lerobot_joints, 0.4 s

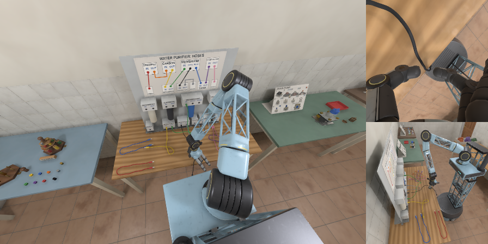R joints 32 69 28 134 -113 37 -112, 413 -47 852, -9 -11 -99, -86 -50 14, 25, tips 0 -25 158, 30 125 157, 0 23 160, -30 125 157. Torso joints 745. Base. Head -16 50. Camera 14 181 1892, 62 -18 -77, -28 -96 0
{"j1.pos": 32.4, "j2.pos": 68.9, "j3.pos": 27.8, "j4.pos": 133.5, "j5.pos": -113.3, "j6.pos": 37.2, "j7.pos": -111.9, "grip.pos": 16, "thumb_x.pos": 0.0, "thumb_y.pos": -25.3, "thumb_z.pos": 157.8, "index_x.pos": 30.3, "index_y.pos": 124.6, "index_z.pos": 156.9, "middle_x.pos": 0.0, "middle_y.pos": 23.0, "middle_z.pos": 159.8, "ring_x.pos": -30.3, "ring_y.pos": 124.5, "ring_z.pos": 156.6, "t1.pos": 745.1, "forward.pos": 0.0, "left.pos": 0.0, "turn_left.pos": 0.0, "pan.pos": -16.0, "tilt.pos": 50.0}

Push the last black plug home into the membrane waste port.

{"j1.pos": 22.7, "j2.pos": 76.6, "j3.pos": 30.6, "j4.pos": 140.3, "j5.pos": -127.8, "j6.pos": 60.6, "j7.pos": -89.2, "grip.pos": 16, "thumb_x.pos": 0.0, "thumb_y.pos": -25.1, "thumb_z.pos": 157.8, "index_x.pos": 30.3, "index_y.pos": 124.6, "index_z.pos": 156.8, "middle_x.pos": 0.0, "middle_y.pos": 22.8, "middle_z.pos": 159.9, "ring_x.pos": -30.3, "ring_y.pos": 124.3, "ring_z.pos": 156.8, "t1.pos": 745.1, "forward.pos": 0.3, "left.pos": 0.0, "turn_left.pos": 0.0, "pan.pos": -15.9, "tilt.pos": 50.0}
